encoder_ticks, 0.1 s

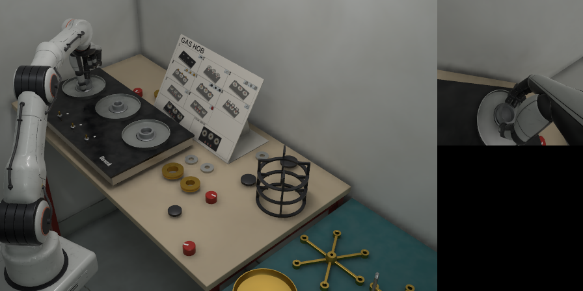R joints -27 40 62 -4 49 -29, 748 398 88, -1 -1 -100, 79 61 -2, 50, tips 21 29 177, 33 101 178, 10 101 178, -14 61 79, -31 60 72. Torso joints 367. Base. Camera -591 -940 1187, 69 39 -61, 49 -87 0
1744,2508,2752,2008,2609,1723,50,21,29,177,33,101,178,10,101,178,-14,61,79,-31,60,72,367,0,0,2048

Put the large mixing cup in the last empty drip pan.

1743,2508,2758,2010,2603,1725,46,21,30,177,33,100,178,10,100,178,-14,62,79,-31,60,72,367,0,0,2048
